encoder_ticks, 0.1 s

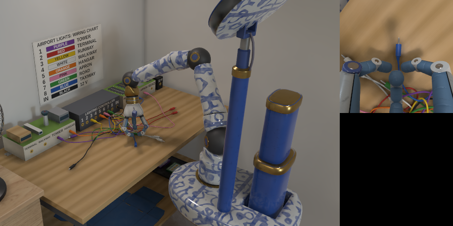R joints 41 38 52 99 -17 71 2, 462 15 32, -26 19 -94, 94 25 -21, 21, tips 0 -17 132, 15 9 133, 17 -10 96. Torso joints 393. Base. Camera -513 1217 960, 49 -74 -46, -82 -57 4
2519,2479,2639,3175,1858,2858,2069,21,0,-17,132,15,9,133,17,-10,96,393,0,0,2048

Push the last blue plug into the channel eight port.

2515,2481,2630,3202,1859,2824,2087,21,0,-18,132,16,9,133,18,-11,95,393,0,0,2048
